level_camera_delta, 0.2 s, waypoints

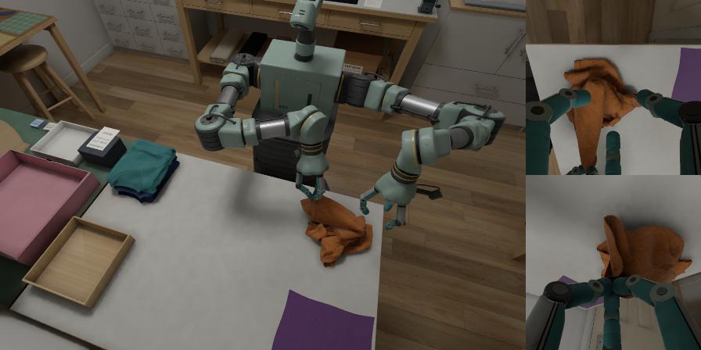R 161 732 450, 12 88 -46, 98 -17 -5, 1, tips 0 -9 143, 7 3 143, -7 2 142. L 326 673 354, -5 99 -16, 23 -15 -96, 59, tips 0 38 147, 32 -19 147, -32 -19 146. Base. Camera 863, 0 81 59, 100 0 0

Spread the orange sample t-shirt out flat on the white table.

R489474497498497503522t500521486i473485476m528486477 L500500500500500500501t500500500i500500500m500500500
